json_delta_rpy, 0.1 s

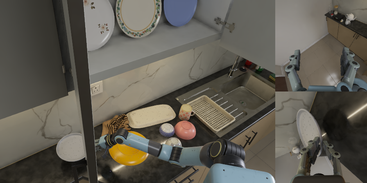R 649 -408 90, 76 7 -65, -64 -5 -76, 8. L 248 496 692, 80 24 -55, 13 -96 -23, 104. Camera 332 326 1228, 8 -75 -66, -98 -17 7

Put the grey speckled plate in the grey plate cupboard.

{"right": {"position": {"x": -10.8, "y": 1.5, "z": 22.0}, "rotation": {"roll": 0.0, "pitch": 0.1, "yaw": 1.1}, "grip": 0.00}}
